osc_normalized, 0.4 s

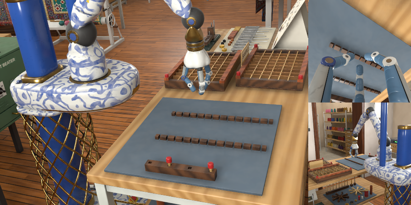R 478 42 104, 1 2 -100, 100 0 1, 28, tips 0 -22 147, 19 11 146, -19 11 147. Base. Camera 871 -1140 671, -39 81 -44, 92 38 -12

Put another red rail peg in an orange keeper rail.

[0.211, -0.561, 0.001, -0.012, 0.010, 0.004, 0.61, 0.000, 0.000, 0.000, 0.000, 0.000, 0.000, 0.000, 0.000, 0.000, 0.000, 0.000, 0.000]
